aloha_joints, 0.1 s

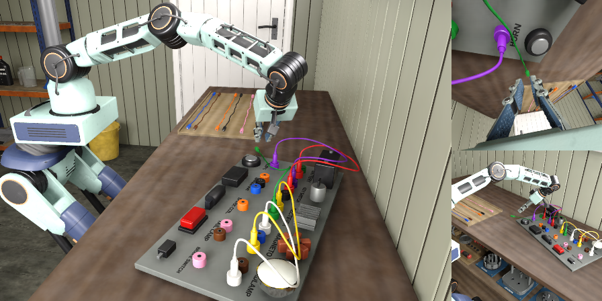R joints 8 68 -35 47 60 102 42, 622 -69 79, -15 62 -77, -97 -23 0, 19. Torso joints 266. Base. Camera 600 -1015 446, -8 91 -40, 100 9 0
[0.140, 1.182, -0.606, 0.820, 1.043, 1.787, 0.730, 0.13, 0.266, 0.000, 0.000, 0.000]

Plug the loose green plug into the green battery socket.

[0.146, 1.189, -0.584, 0.851, 1.060, 1.757, 0.734, 0.13, 0.266, 0.000, 0.000, 0.000]
